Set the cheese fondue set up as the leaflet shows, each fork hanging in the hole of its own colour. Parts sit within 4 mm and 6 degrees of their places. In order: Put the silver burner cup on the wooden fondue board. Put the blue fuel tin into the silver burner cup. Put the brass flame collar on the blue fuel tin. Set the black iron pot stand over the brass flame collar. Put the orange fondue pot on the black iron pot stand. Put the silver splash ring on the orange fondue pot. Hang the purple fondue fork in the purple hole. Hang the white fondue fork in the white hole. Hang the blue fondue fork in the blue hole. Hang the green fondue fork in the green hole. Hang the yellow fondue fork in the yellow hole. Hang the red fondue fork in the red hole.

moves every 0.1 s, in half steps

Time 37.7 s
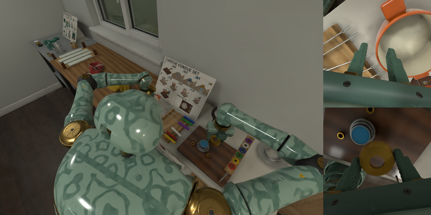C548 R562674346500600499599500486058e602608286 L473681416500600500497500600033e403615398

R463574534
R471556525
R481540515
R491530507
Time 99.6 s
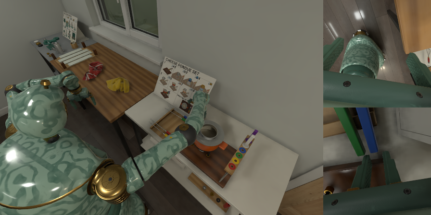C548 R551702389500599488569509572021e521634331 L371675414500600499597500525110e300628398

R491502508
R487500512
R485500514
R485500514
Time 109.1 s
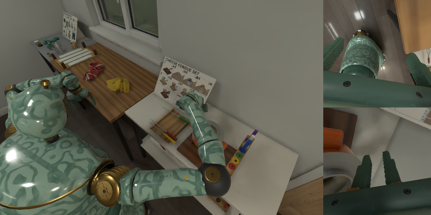C548 R550656379542583536516454588021e533611286 L371675414500600500597500525110e300628398

R451576564472542555500
R454586558470544551500
R459596552469546547500
R467594540472536537500
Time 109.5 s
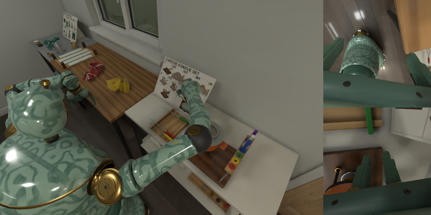C548 R540675391514599505556488582021e526611317 L371675414500600500597500525110e300628398

R479582527484520521500
R491562510496508507500
R499544501
R500526500
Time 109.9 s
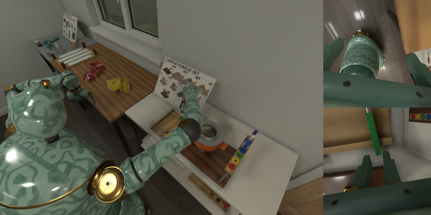C548 R537690395504600497564500577021e523620327 L371675414500600500597500525110e300628398

hold
R500500500500500500500
hold
hold
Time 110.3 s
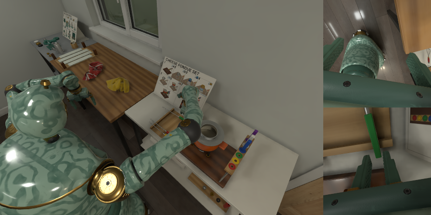C548 R537692395504600497564500577021e523620327 L371675414500600499597500525110e300628398

R504508496
R507520493
R507536493
R504542496
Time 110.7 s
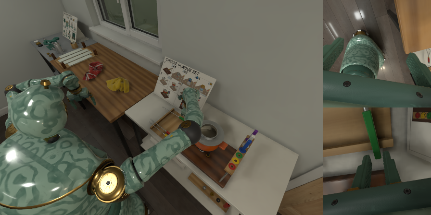C548 R538696394504600497564500577021e523623327 L371675414500600499597500525110e300628398

R503534497
R501520499
R501510499
R499506499
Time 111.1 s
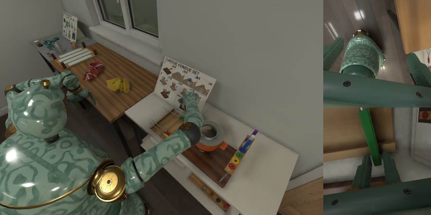C548 R539702394504600497564500577021e524626327 L371675414500600499597500525110e300628398

hold
hold
hold
R500500500500500500479
hold
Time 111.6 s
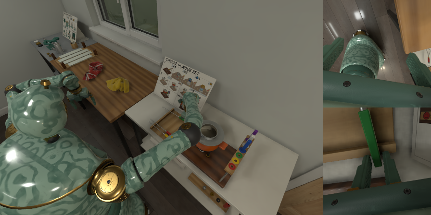C548 R539702394504600497564500577020e523626327 L371675414500600499597500525110e300628398

hold
hold
R500498497
hold
hold
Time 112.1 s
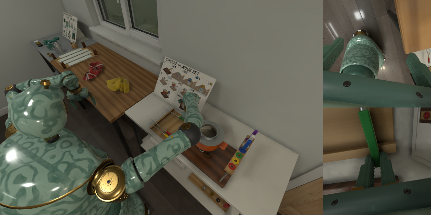C548 R539702394504600497564500577012e524626327 L371675414500600499597500525110e300628398

hold
R493466502
R486428501501498499500
R485392492507488493500
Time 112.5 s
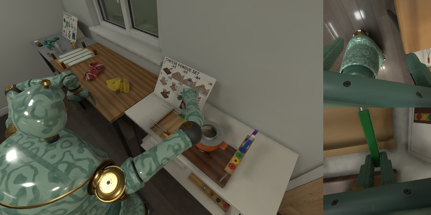C548 R537692394505600498563498578012e524622326 L371675414500600499597500525110e300628398

R489376477513478485500
R495368463517472478500e525430412
R500370452518468473500e520438400
R507374442519466469500
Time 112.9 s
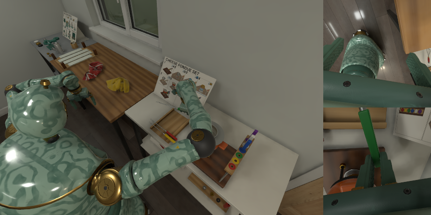C548 R536664386521597515542477588012e529608308 L371675414500600499597500525110e300628398

R515378435519464466500
R520382429516464464500
R527384425516462458500
R532388422516462452500
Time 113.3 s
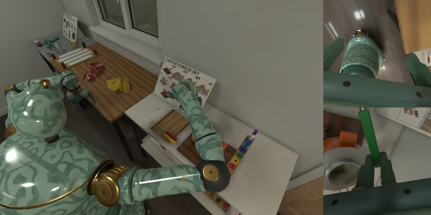C548 R541639371540584536508457590012e532607284 L371675414500600499597500525110e300628398

R536390417514464448500
R542394414514464443500e502570405
R550398411512464436500
R557408409510468429500
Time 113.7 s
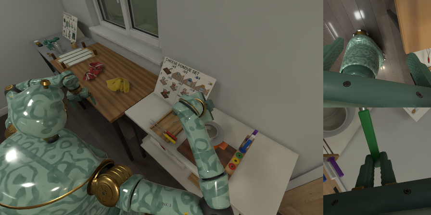C548 R551617353559558557464455582012e532620263 L371675414500600499597500525110e300628398

R560414412508472424500
R565428416508476422500
R568442421507480420500
R573458423507488417500e440588423
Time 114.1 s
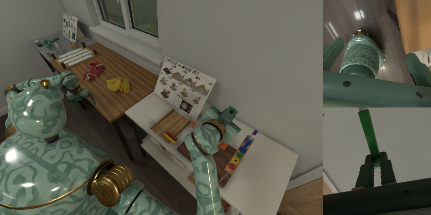C548 R565603336569517570432482571012e525640245 L371675414500600499597500525110e300628398

R578470425507494423500e438580434
R571486432504496450500e454558459
R562500443502498480500e473532479
R546504458
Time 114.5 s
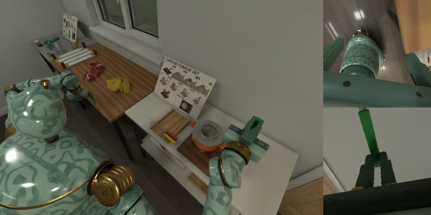C548 R580601323569495572428501569012e516652235 L371675414500600499597500525110e300628398

R531502471501502499500
R516500485
R505500494
hold
hold
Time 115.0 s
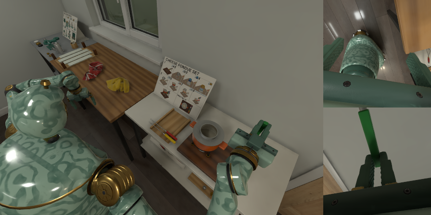C548 R583601320569495572428501569012e515652234 L371675414500600499597500525110e300628398

R499500499
R499504499499500501500
R500508500
R500510500
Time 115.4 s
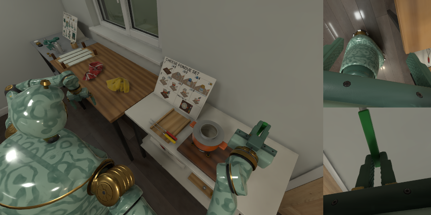C548 R583603320569496572428501569012e515652234 L371675414500600499597500525110e300628398

R499510499
R499508499
R500508500
R500508500
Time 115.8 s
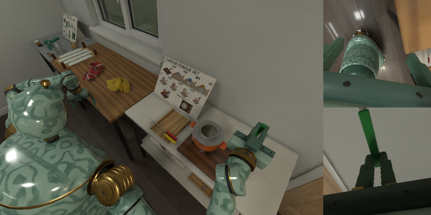C548 R583605320569496572428501570012e514653233 L371675414500600499597500525110e300628398

R499508499
R499506499
hold
hold
hold
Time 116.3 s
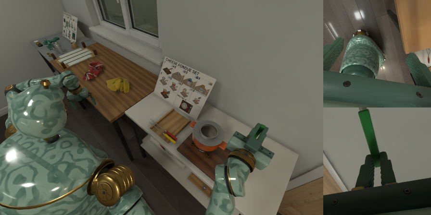C548 R583606320569496572428501570012e513654233 L371675414500600499597500525110e300628398

R500524500e491516498
R500552500e480524490
R500576500e466524478
R500592500e462530480
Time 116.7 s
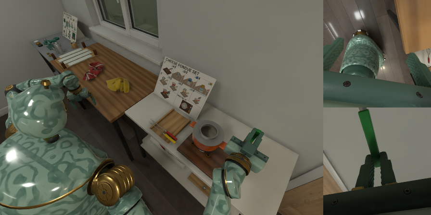C548 R583616320570496572428501570012e509657231 L371675414500600499597500525110e300628398

R499600499e461530481
R500598500e464528484
R500580500e474516487
R499558499e481510491
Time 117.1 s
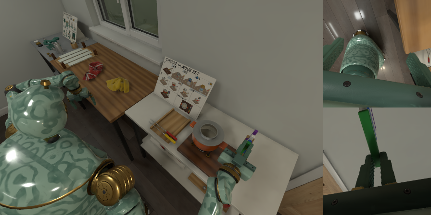C548 R583636320570495572428502570012e502664228 L371675414500600499597500525110e300628398

R499536499e488506495
R501520499e494506500
R500508500500498503500e499500499
hold
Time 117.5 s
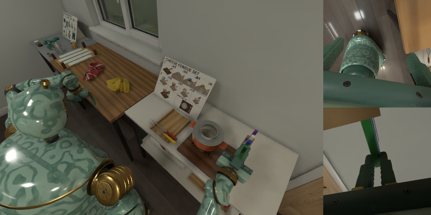C548 R583642320569496572428501569012e500665227 L371675414500600499597500525110e300628398

R499500499500500500500
hold
R500498500
hold
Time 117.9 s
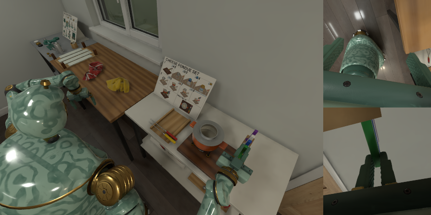C548 R583642320569496572428501569012e500665227 L371675414500600499597500525110e300628398

hold
hold
R499498499500500500510
R499498499500500500508
hold
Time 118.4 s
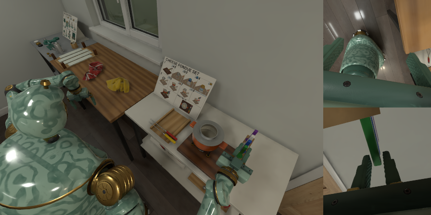C548 R583642320569496572428501569020e500665227 L371675414500600499597500525110e300628398

hold
R500498500
hold
R500490500
R499478499
R499466499
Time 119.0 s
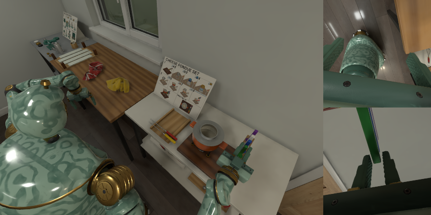C548 R583639320569496572428501569020e501663227 L371675414500600499597500525110e300628398

R499454499
R485458511
R461474532
R439490547501500514500e514522520
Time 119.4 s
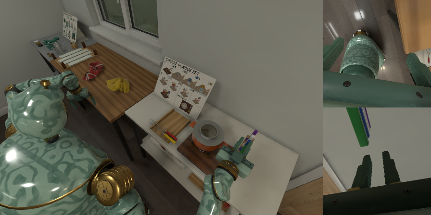C548 R579632323569496572428501569020e503661228 L371675414500600499597500525110e300628398

R421498550501500538500e525500520
R415508545499500558500e538468518
R420520533497504570500e546446520
R425530527496510577500e552434522
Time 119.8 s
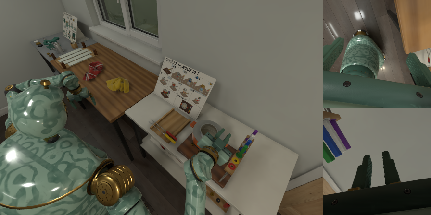C548 R562633332567522571434474571020e510657232 L371675414500600499597500525110e300628398

R426536526495516578500e557430532
R428542524493520577500
R428546524492526576500
R428552527489530573500
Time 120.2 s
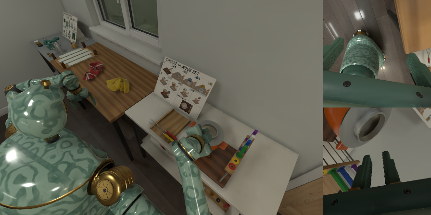C548 R546642337554559560468448579020e521642240 L371675414500600499597500525110e300628398

R431558530484534572500
R431562532483540570500
R433566534481544566500
R436572536478546561500
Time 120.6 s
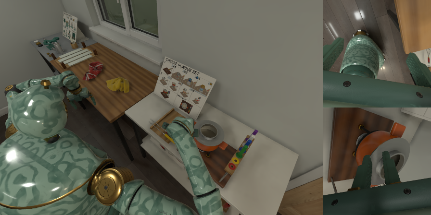C548 R531655344532587539518454587020e531630256 L371675414500600500597500525110e300628398

R440580537474548557500
R445590537469550553500e522474592
R452604535469550547500e514482593
R466600529474540536500
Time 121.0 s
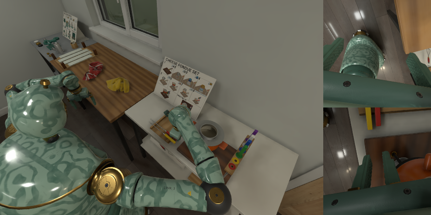C548 R519675352505599511561488579020e535624276 L371675414500600500597500525110e300628398

R481586518484524521500
R492564509
R497546503501502501500
R499528501
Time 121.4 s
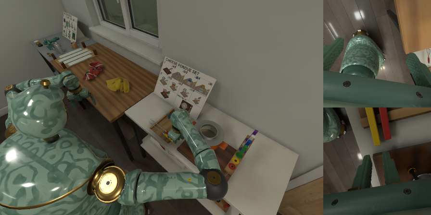C548 R516690355496600503570500572020e536627283 L371675414500600499597500525110e300628398

hold
hold
hold
hold
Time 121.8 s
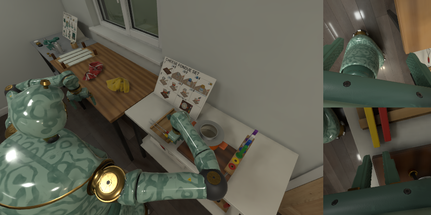C548 R516692355496600504570500572020e536628283 L371675414500600499597500525110e300628398

R501508501
R501520501
R499532501
R499538501
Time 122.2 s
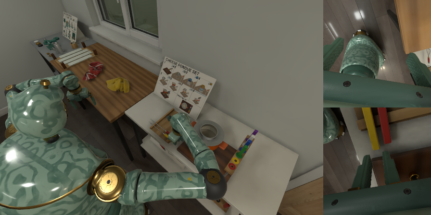C548 R516696356496600504570500572020e536629284 L371675414500600499597500525110e300628398

R499532501
R500522500
R499514499
R499510499
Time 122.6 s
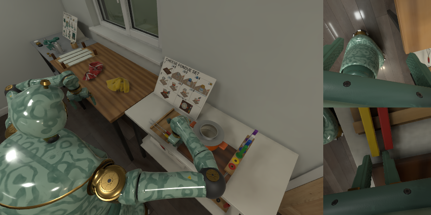C548 R516701356496600504569500572020e536631285 L371675414500600499597500525110e300628398

R497506503
R495502506
R489500509
R486500509
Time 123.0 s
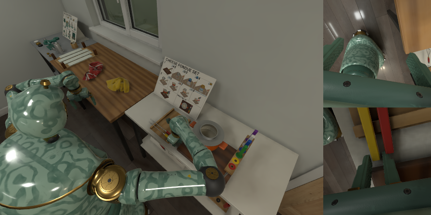C548 R515702357496600504570500572020e536631287 L371675414500600499597500525110e300628398

R489502509
R492502506
R495500506
R496498504
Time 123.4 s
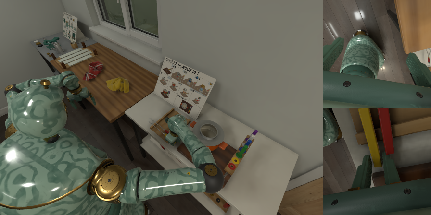C548 R513703359496600504570500572020e536632289 L371675414500600499597500525110e300628398

hold
hold
R499500499500500500480
hold
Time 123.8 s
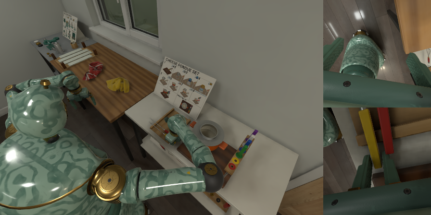C548 R513703359496600504570500572012e536632289 L371675414500600499597500525110e300628398

hold
hold
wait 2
R503466497
R507428495501498499500
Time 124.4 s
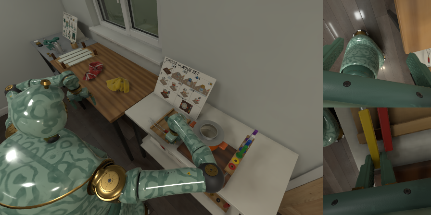C548 R513698359496600504569500572012e536631289 L371675414500600499597500525110e300628398

R514396491507490493500e500462467
R523378486513480485500e496460459
R530370481518472476500
R536370478520466472500
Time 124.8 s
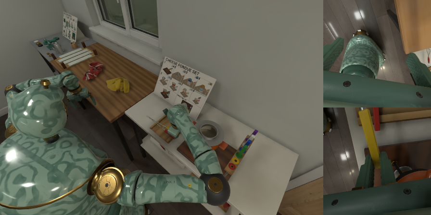C548 R519672356507598516556483581012e536624279 L371675414500600499597500525110e300628398

R544372475519464466500
R549372472519464463500
R555374468517462459500
R557374465517462454500
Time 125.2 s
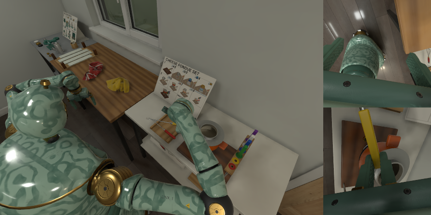C548 R529645350526590534524460588012e534622268 L371675414500600499597500525110e300628398

R563376462518460447500
R567380458515460441500
R570386455513462434500
R570394455512464430500
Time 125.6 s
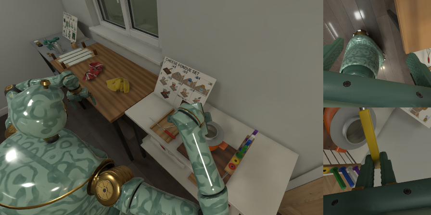C548 R544621342548569554477450584012e531626257 L371675414500600499597500525110e300628398

R570406455509466427500
R568418454507470423500e474554448 Le499500499
R565432451504476420500
R564444450504482420500
